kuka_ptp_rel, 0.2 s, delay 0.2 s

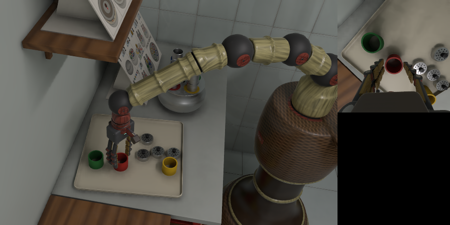R joints -9 59 15 44 0 62 60, 831 126 61, 0 0 -100, -78 -63 0, 62. Torso joints 251. Camera 883 1023 1168, -17 -70 -69, -98 15 9

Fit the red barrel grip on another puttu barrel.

PTP_REL {A1 -0.03, A2 0.13, A3 -0.03, A4 -0.09, A5 -0.03, A6 0.03, A7 0.05}
GRIP(62.7)
